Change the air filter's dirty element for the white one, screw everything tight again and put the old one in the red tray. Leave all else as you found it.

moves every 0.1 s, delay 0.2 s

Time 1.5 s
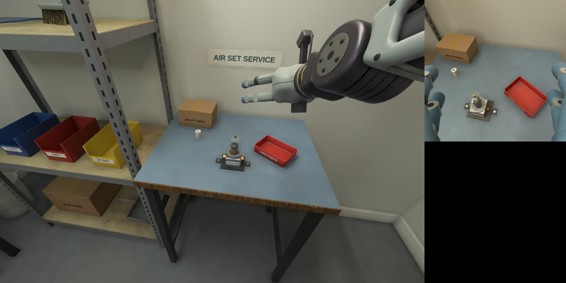C538 R535547361492550586600503507126t518426647i518574647m482574647r482426647e549471224

hold
R498502503498500502500t500504500i500496500m500496500r500504500
R494504507495501505500t500507500i500493500m500493500r500507500
R491507511492502508500t500510500i500490500m500490500r500510500
R489509513490503511500t500510500i500490500m500490500r500510500
R488511514489504511500t500509500i500490500m500490500r500510500
R488510514489505511500t500507500i500489500m500489500r500511500
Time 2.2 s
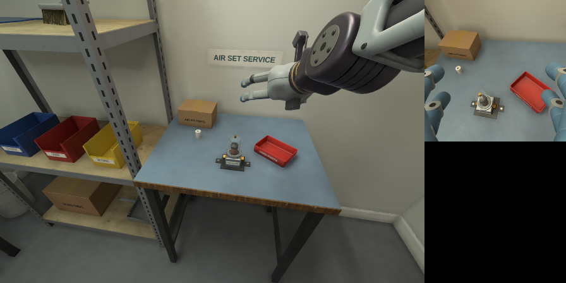C538 R533548363490555583599509506117t518433647i518566647m482566647r482434647e549471228

R489510513489505510500t500505500i500489500m500489500r500511500
R489511512488506509500t500505500i500489500m500489500r500511500
R489511511488506509500t500506500i500489500m500489500r500511500
R490511511488506509500t500507500i500489500m500489500r500511500
R491511510488507509500t500508500i500489500m500489500r500511500
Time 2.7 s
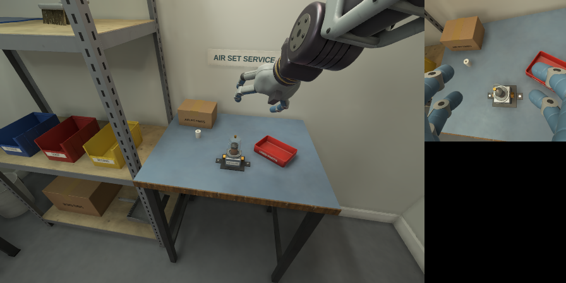C538 R527554369486568572596527493090t518445647i518550647m482550647r482450647e547470241

R492511510488508507500t500509500i500489500m500489500r500511500
R492511509488508507500t500509500i500490500m500490500r500510500
R493512508488508506500t500509500i500495500m500495500r500505500
R494512508488509506500t500509500i500496500m500496500r500504500
R494511507488509505500t500506500
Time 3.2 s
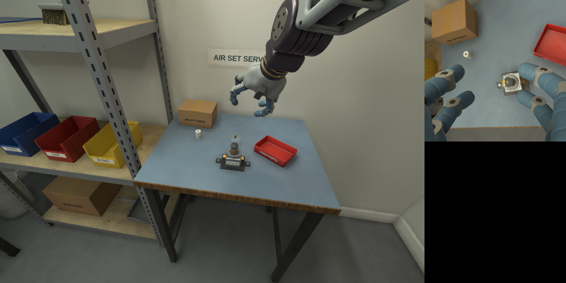C538 R522561374484581556589537472059t518458647i518533647m482533647r482467647e545471253

R494511507488510505500t500505500
R495511506488510504500t500502499i500497499m500497499r500503499
R496511506488510503500t500506499i500491498m500491498r500509498
R496511506488511503500t500503500i500500499m500500499r500500499
R496511506488511502500i500502500m500502500r500498500
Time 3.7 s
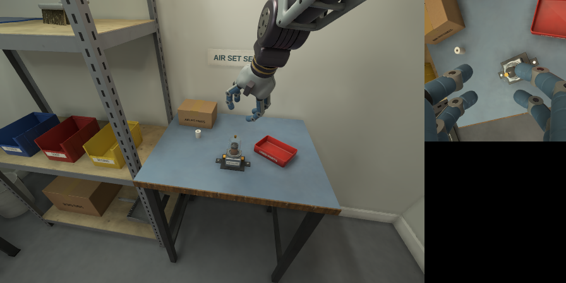C538 R520566377486590542580535452048t518467647i518531647m482531647r482469647e543473265

R497511505488511501500
R498510504489512501500
R498510504489513500500
R498510503489513500500
R498510503489512499500
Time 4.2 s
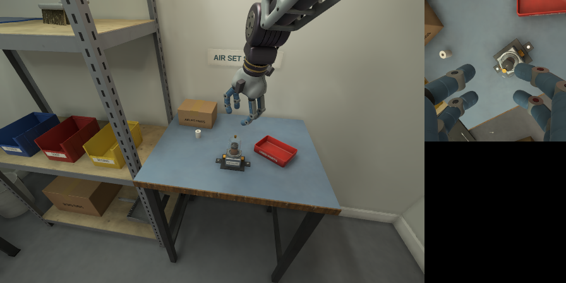C538 R518572379490597524566524429044t518470647i518530646m482530646r482470646e541477277

R499510503489512498500
R499510503489513497500
R500509502490513497500
R500507502492511497500
R501505501494507498500
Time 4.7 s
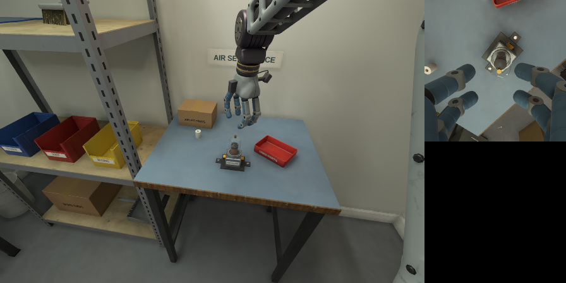C538 R518577380497600506548507413044t518470647i518530646m482530646r482470646e538482288

hold
hold
hold
R498507498
R496516497
R495525495500499500500
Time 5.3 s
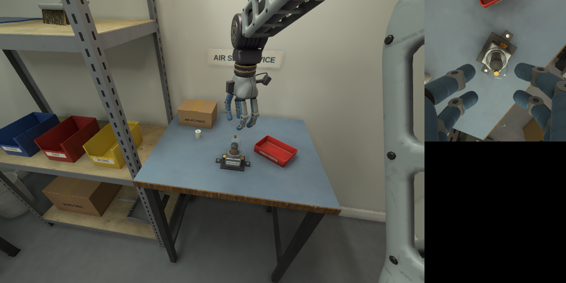C538 R518579380500600500541500409044t518470647i518530646m482530646r482470646e536485293

R495530496
R497533497
R498532499
R500526499
R500519500
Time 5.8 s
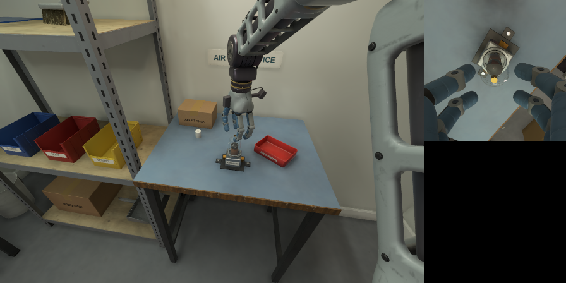C538 R516591379500600500542500409044t518470647i518530646m482530646r482470646e535487296

R500512500
R500509500
hold
hold
hold
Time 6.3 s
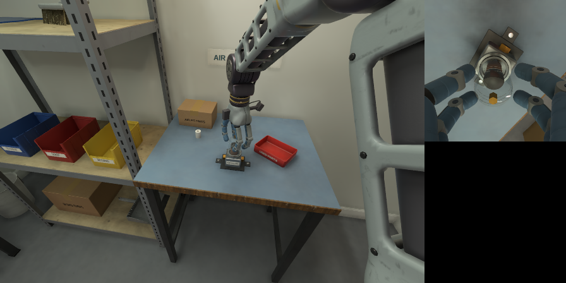C538 R516600378500600500542500409044t518470647i518530646m482530646r482470646e534490300

R499499500500499500500t500502499i500499500m500499500r500501500
R499498501500498500500t500506499i500495500m500495500r500505500
R500498501501498500500t500509500i500492500m500492500r500508500
R500499501501498500500t500511500i500490500m500490500r500510500
R500500501500497500500t500510500i500489500m500489500r500511500
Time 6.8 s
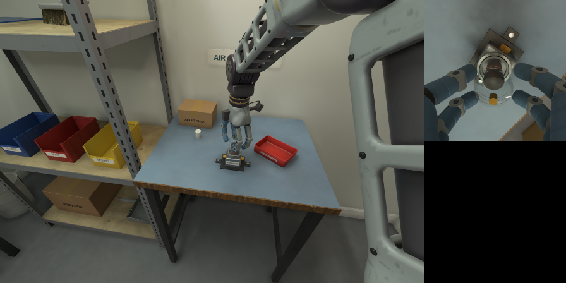C538 R516600379500600500543500410039t518473646i518528646m482528646r482472646e534490300

R500501501499497500500t500502499i500498499m500498499r500502499
R500501500500496500500t500509496i500487495m500487495r500512495
R500501500500493500500t500517492i500475488m500476489r500524489
R500500500500488500500t500518492i500474488m500475489r500525489
R500499501500483500500t499519492i500473488m500474488r500527488
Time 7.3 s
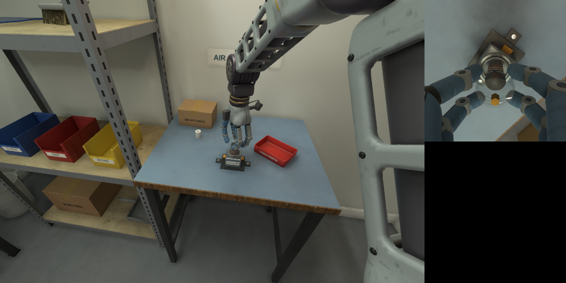C538 R516600379500600500548500412025t519479646i518521646m482520645r482480645e534490300

R500499501501474500500i500473488
R500499501501464500500
R500499501500453500500t499517492
R500499501500445500500
R500499501501441500500
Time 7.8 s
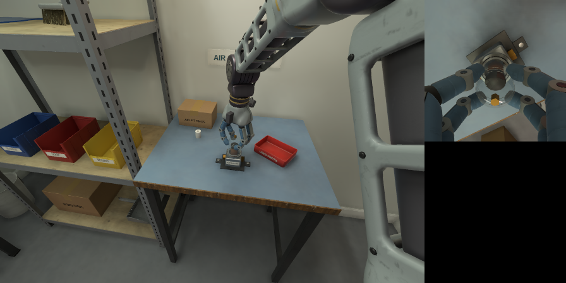C538 R516600379500600500575500434023t520481645i518520645m482519645r482481645e534490300

R500499501501440500500
R500499501501440500500
R499499501501440500500
R499499501501440500500
R499499501501440500500
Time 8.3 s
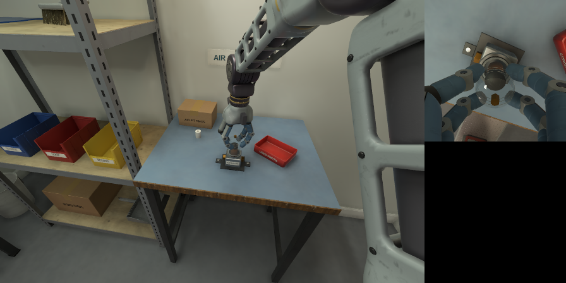C538 R516600379500600500596500527023t520481645i518520645m482519645r482481645e534490300

R499499501500440500500
R499499501500441500500
R499499501501441500500
R499499501501440500500
R499499501501440500500
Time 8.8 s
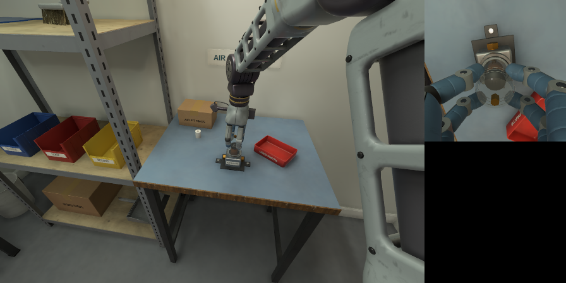C538 R516600379500600499516501599023t520481645i518520645m482519645r482481645e534490300

R499499500500440500500
R499499500500441500500
R499499500500441500500
R499499500500441500500
R499499500500440500500
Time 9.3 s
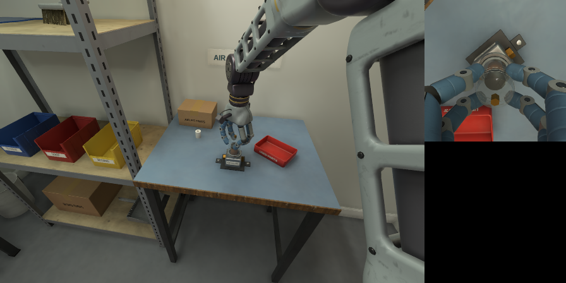C538 R516600379501600500424501565023t520481645i518520645m482519645r482481645e534490300

R499499500500440500500
R499499500501440500500t498517493i501473488m501475488r501526488
R500499500501441500500i501473487m501475488r501526488
R500499500500441500500i501473487m501475488r501526488
R500499500500441500500i501473488m501475488r501525488
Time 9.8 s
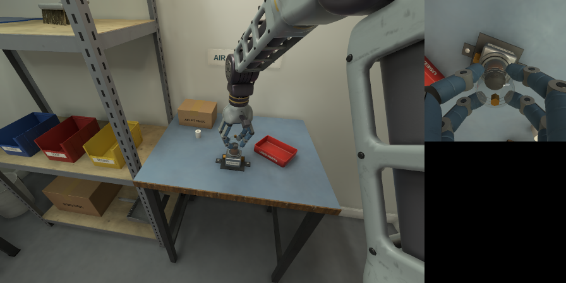C538 R516600379501600500403501477023t520481645i518520645m482519645r482481645e534490300

R500499500500440500500i501473487m501475488r501525488
R500499500500440500500i501473487m501475488r501525488
R500499500500444500500i501473487m501475488r501525488
R500499500501464500500i501473487m501475488r501525488
R500499501501485500500t499515494i502477490m502478491r502522491
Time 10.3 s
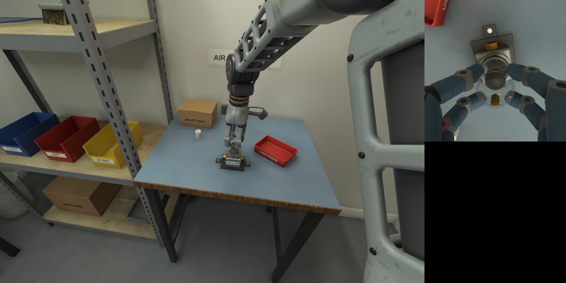C538 R516600379500600500469500405023t519481645i518520645m482519645r482481645e534490300

R500499501500497500500t499512495i502480491m502481492r502519492
Rt499514494i502477490m502479491r502521491
Rt499516493i502474488m502476489r502524489
R500499500500501500500t499508497i501486495m501487495r501513495
R500499500500502500500t500499500i500499500m500499500r500500501
R500499500500503500500i500501500m500501500r500499500
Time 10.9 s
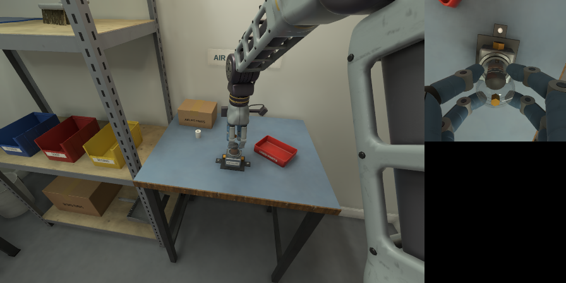C538 R516600379500600500502500400023t519481645i518520645m482519645r482481645e534490300

R500499501500504500500
R500500500500506500500t500500499i500500499r500500499
R500500500500510500500t500499500i500501500m500500499r500499500
R500500500500517500500t500496500i500503500m500503500r500496500
R500500500500526500500t500496500i500504500m500503500r500496500
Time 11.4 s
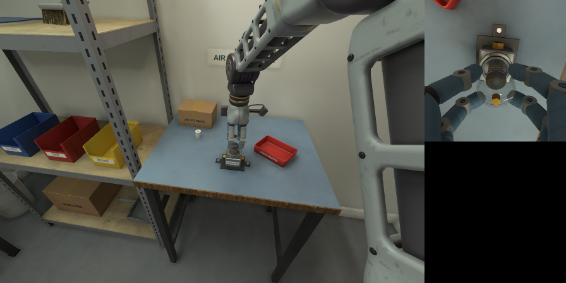C538 R516600379500600500496500400028t519479645i518522645m482522646r482479645e534490300

R500500500500537500500t500497500m500503500r500496500
R500500500500549500500t500499500m500501500r500498500
R500500500500557500500t500499501i500501501m500502501r500498501
R499500500499560500500i500501501m500502501r500498501
R499500500499561501500t499498501i500501501r500498501
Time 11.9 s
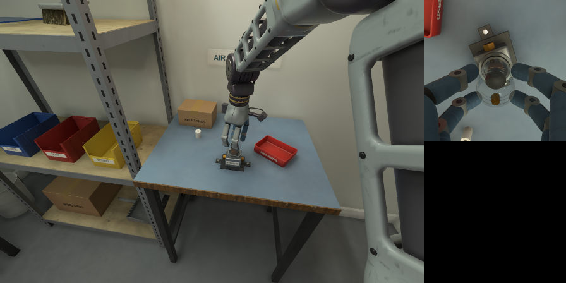C538 R516599379500600500446501416036t519474645i518526645m482525645r482475645e534490300

R500500500500561501500
R501500500500561500500m500501500r500499500
R500500500499560500500
R500501500499560500500
R500500500500561500500
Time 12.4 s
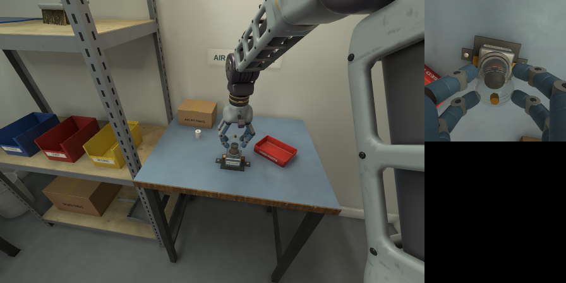C538 R516599379500600500400500505039t518473646i518527646m482527646r482473646e534490300

R500500500500561500500
R500500500500561501500
R500500500500561501500
R500500500500561500500
R500500500499560500500
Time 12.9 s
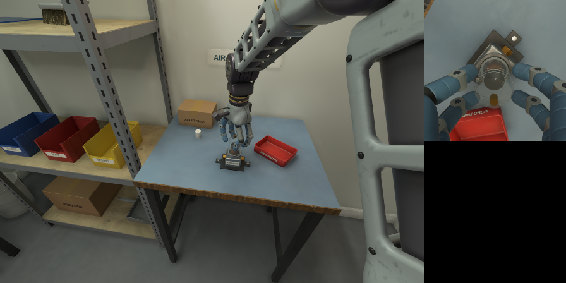C538 R516600379500600500455500589039t518472647i518528646m482528646r482472646e534490300

R500500500499560500500
R500500500500561500500
R500500500500561500500
R500500500500560500500
R500500500500560500500
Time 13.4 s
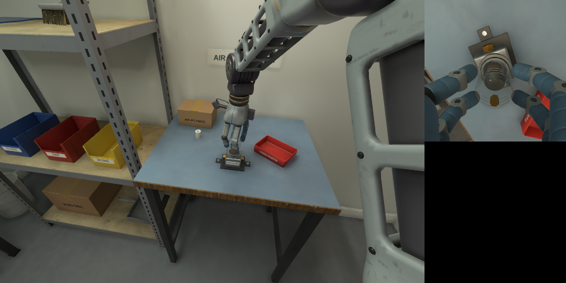C538 R516600379500600500555500583039t518472647i518528646m482528646r482472646e534490300

R500500499500561500500
R500500499500561501500
R500500500500561501500
R500500501500560500500
R500500501499560500500
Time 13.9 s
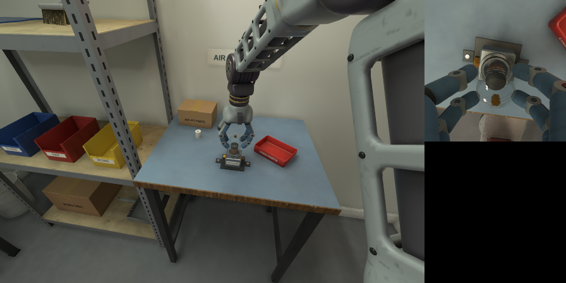C538 R516600379500600500600500493039t518472647i518528646m482528646r482472646e534490300

R500500500499561500500
R500500500500549500500
R500500499500526500500
hold
R500500500
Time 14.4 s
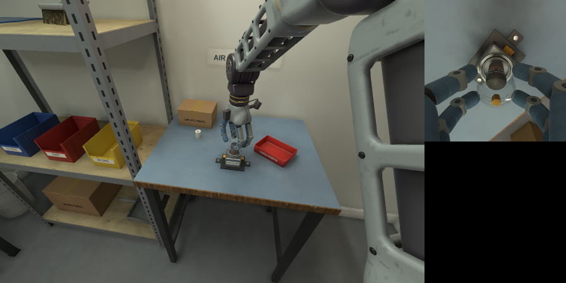C538 R516600379500600500548500412039t518472647i518528646m482528646r482472646e534490300

hold
Rt500502500i500499500m500499500r500501500
R500500500500499500500t500505500i500495500m500495500r500505500
R500500500500498500500t500508500i500492500m500492500r500508500
R500500500500495500500t500510500i500489500m500489500r500511500
R500500500500493500500t500502499i500496499m500496499r500504499
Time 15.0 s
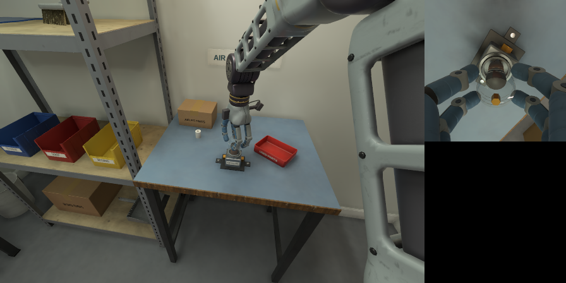C538 R516600379500600500542500409034t518476647i518525646m482525646r482475646e534490300

R500500500500489500500t500508497i500486495m500488496r500511496
R500500500500484500500t500515493i500477490m500479490r500520491
R500500500500474500500i500478491m500479491
R500499501501464500500m500481492
R500499501501453500500t500513495r500518493
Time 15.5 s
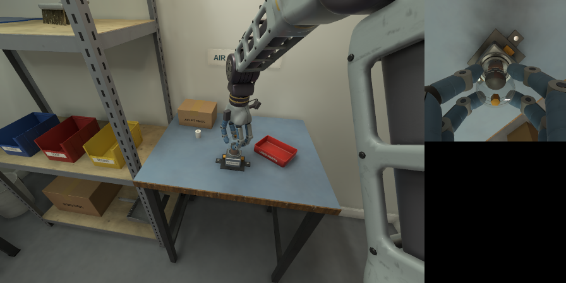C538 R516600379500600500559500419025t519480646i518521646m482520646r482480646e534490300

R500499501501446500500t500514495i500478491m500480492r500520492
R500499501500441500500t499516493i500475489m500477490r500523490
R500499501500440500500t499518492i500472487m500474488r500526488
R500499501501440500500t499519491i500470486m500472487r500527487
R500498501501440500500
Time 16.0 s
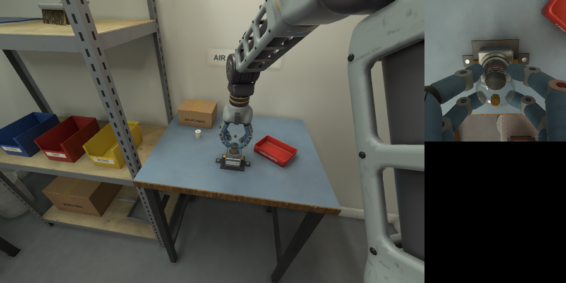C538 R516600379500600500600500494024t519481646i518521646m482520645r482481645e534490300

R500498501501440500500
R499498501501440500500
R499498501501441500500
R499498501500440500500
R499498501500440500500
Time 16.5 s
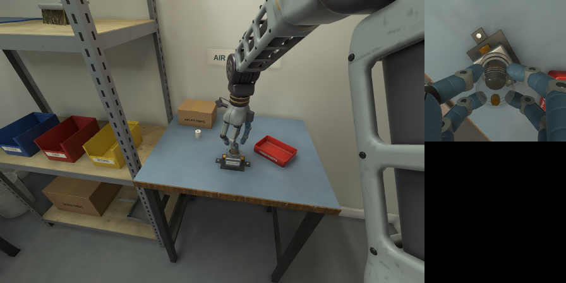C538 R516600379500600500564500577024t519481645i518521646m482519645r482481645e534490300

R499498501501440500500
R499498501501440500500
R499498501500440500500
R499498501500440500500m501474488r501526488
R499498500501441500500
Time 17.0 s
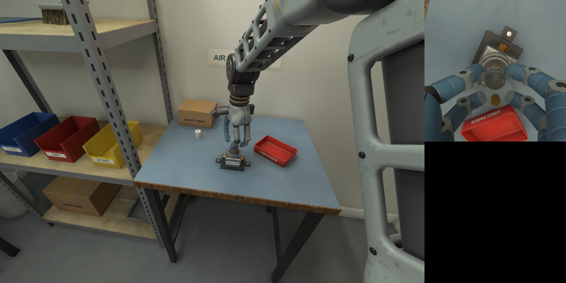C538 R516600379500600500467500594024t519480645i518521646m482519645r482481645e534490300

R499498500501441500500
R499498500500440500500
R499498500500440500500
R499498500501440500500
R499498500501440500500
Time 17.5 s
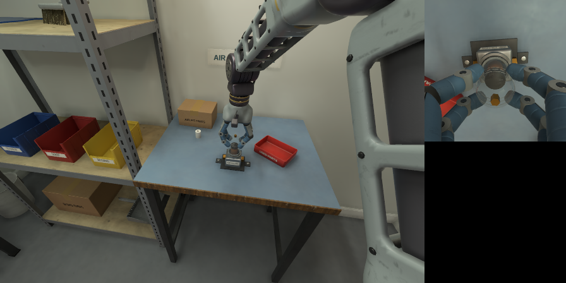C538 R516600379500600499400500509024t519480645i518520646m482519645r482481645e534490300

R499498500500440500500
R500498500500440500500
R500498500501440500500
R500498500501440500500
R500498500501444500500
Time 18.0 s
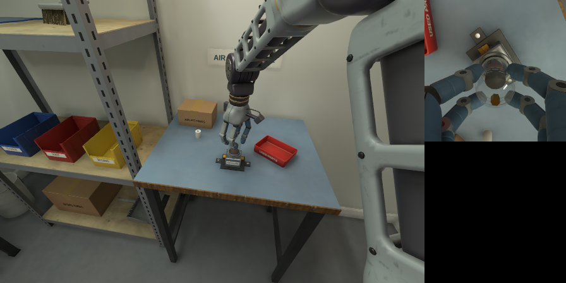C538 R516599379500600500442500419024t519480645i518521646m482519645r482481645e534490300

R500498500500463500500
hold
hold
Rt499517493i501473488m501477490r501523490
Rt499519492i501470486m501474488r501526488
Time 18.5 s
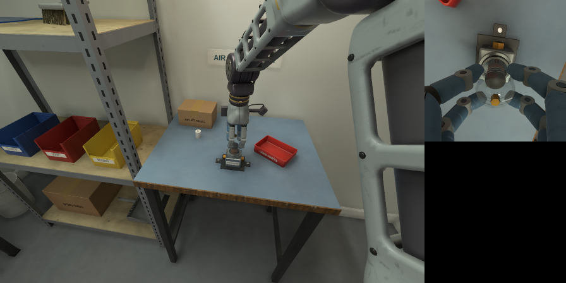C538 R516599379500600500501500400024t519480645i518521646m482519645r482481645e534490300

Rt499510496i501484494m501486495r501514495
R500499500500501500500t500500499i500499500m500499500r500501500
R500499500500503500500t500499500i500501500m500501500r500499500
R500499500500504500500
R500499500500506500500t500499500
R500500500500509500500i500500499m500500499r500500499
R500500500500516500500t500497500i500503500m500502500r500496500
R500500500500526500500t500497500i500504500m500503499r500496500
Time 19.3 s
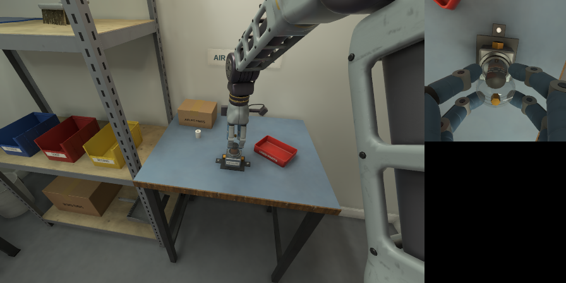C538 R516599379500600500496500400029t519478646i518523646m482522646r482479646e534490300

R500500500500536500500t500498500i500504500
R500500500500544500500i500502500m500501500
R500500500500549500500t500499501m500502501r500498501
R500500500500551500500t499498501m500502501r500498501
R500500500499551501500i500501501m500502501r500497501
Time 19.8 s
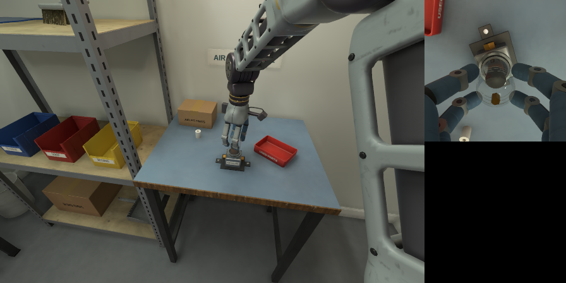C538 R516599379500600500456501410036t519475646i518527646m482525645r482475645e534489299

R500500500499551501500
R500501500500552500500t500499500
R500501500500552500500m500501500
R500500500500541500500
R500500500500521500500
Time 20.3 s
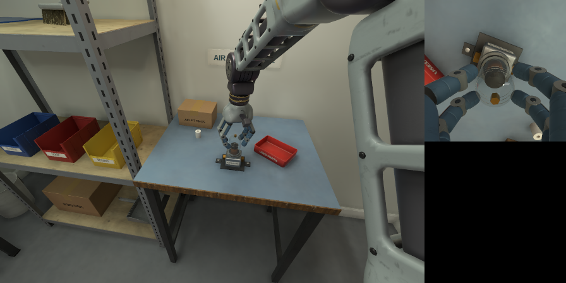C538 R516599379500600500401500486039t518473646i518528647m482527646r482473646e534490300

R500500500500506500500
R500500500
hold
Rt500501500i500498500m500499500r500501500
R500500500500499500500t500505500i500494500m500495500r500505500
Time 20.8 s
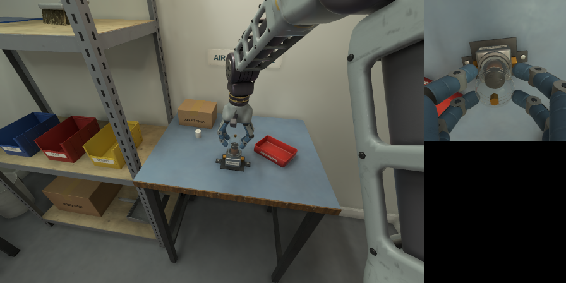C538 R516599379500600500403500523040t519472646i518528647m482528646r482472646e534490300

R500500500500498500500t500508500i500491500m500492500r500508500
R500500500500495500500t500511500i500489500m500489500r500511500
R500500500500493500500t500502499i500497499m500497499r500503499
R500500500500489500500t500508496i500487494m500489495r500511495
R500500500500484500500t500516492i500475488m500479490r500522489
R500499500500474500500t500515494i500478490m500481492r500521491
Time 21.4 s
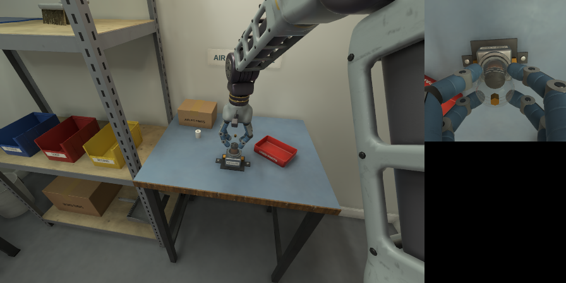C538 R516599379500600500401500517028t519478647i518522648m482521647r482479647e534490300

R500498500500465500500t499513495i500481492m500484494r500518493
R500498500500458500500
R500498500500454500500
R500498500501452500500
R500498500501452500500
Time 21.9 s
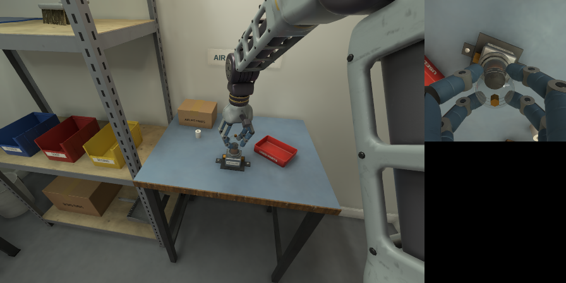C538 R516599379500600500403500476024t519480645i518520646m482519645r482480645e534490300

R500498500501452500500
R500497501500451499500
R500497500500451499500t500513495i500479492m500482493r500519493
R500498500500455500500t500516494i500476490m500479491r500522491
R500499499500471500500t500518493i500473488m500476490r500525489
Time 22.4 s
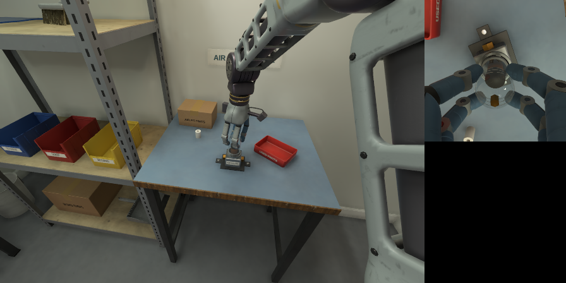C538 R516599379500600500459500409024t519479645i518520645m482519645r482480645e534489299

R500500500500488500500t499519492i500472487m500475489r500527488
Rt499516493i500475489m500479491r500523490
Rt499512496i500481493m500485495r500517494
hold
R500497500i500481492m500485494
